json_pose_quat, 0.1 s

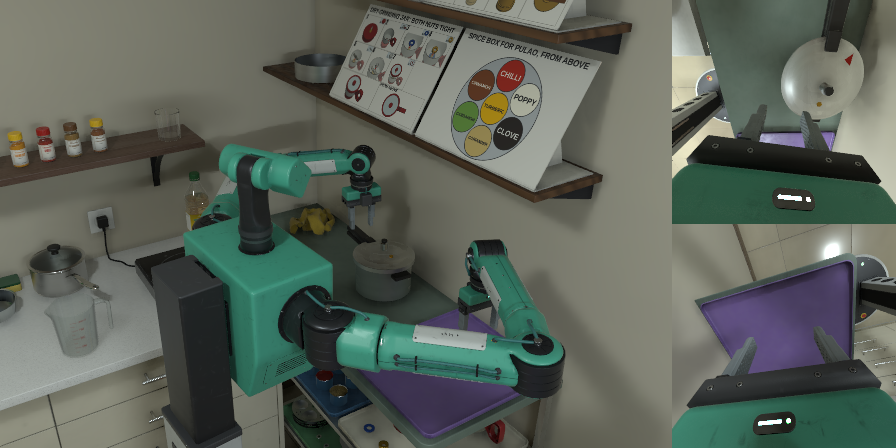R 518 -259 1116, -1 0 -100, -99 16 1, 85. L 573 281 1169, 1 0 -100, 96 -26 1, 50. Base. Camera -579 -1161 2109, 53 72 -46, 81 -59 0
{"right": {"position": [0.518, -0.259, 1.116], "rotation": [0.003, 0.648, -0.762, -0.002], "gripper": 0.085}, "left": {"position": [0.573, 0.281, 1.169], "rotation": [0.004, 0.795, 0.607, 0.006], "gripper": 0.050}, "base": [0.000, 0.000, 0.000]}

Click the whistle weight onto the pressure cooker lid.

{"right": {"position": [0.520, -0.259, 1.115]}, "left": {"position": [0.566, 0.281, 1.164], "rotation": [0.003, 0.795, 0.607, 0.002]}}
